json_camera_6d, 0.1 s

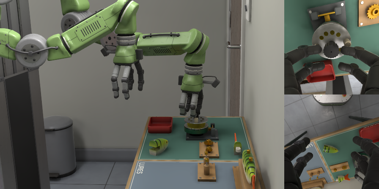R -44 -14 1493, 4 96 27, 40 -26 88, 85, tips 18 -51 147, 18 51 147, -18 51 147, -18 -51 147. L 168 70 1603, -3 96 29, -33 27 -91, 32, tips 18 23 130, 18 -25 130, -18 -21 130, -18 21 130. Base. Camera 1359, -4 -96 -27
{"right": {"position": [-0.044, -0.014, 1.493], "rotation": [-0.916, -0.073, 0.395, 0.400, -0.259, 0.879], "gripper": 0.085, "thumb": [0.018, -0.051, 0.147], "index": [0.018, 0.051, 0.147], "middle": [-0.018, 0.051, 0.147], "ring": [-0.018, -0.051, 0.147]}, "left": {"position": [0.168, 0.070, 1.603], "rotation": [0.945, 0.121, -0.304, -0.326, 0.267, -0.907], "gripper": 0.032, "thumb": [0.018, 0.023, 0.130], "index": [0.018, -0.025, 0.130], "middle": [-0.018, -0.021, 0.130], "ring": [-0.018, 0.021, 0.130]}, "base": [0.000, 0.000, 0.000]}

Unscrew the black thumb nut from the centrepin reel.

{"right": {"position": [-0.043, -0.014, 1.493], "rotation": [-0.916, -0.074, 0.394, 0.400, -0.258, 0.880], "gripper": 0.086, "thumb": [0.018, -0.052, 0.147], "index": [0.018, 0.051, 0.146], "middle": [-0.018, 0.051, 0.146], "ring": [-0.018, -0.051, 0.146]}, "left": {"position": [0.174, 0.068, 1.611], "rotation": [0.643, 0.251, -0.724, -0.766, 0.202, -0.610], "gripper": 0.029, "thumb": [0.018, 0.022, 0.131], "index": [0.018, -0.022, 0.130], "middle": [-0.018, -0.022, 0.131], "ring": [-0.018, 0.022, 0.131]}, "base": [0.000, 0.000, 0.000]}
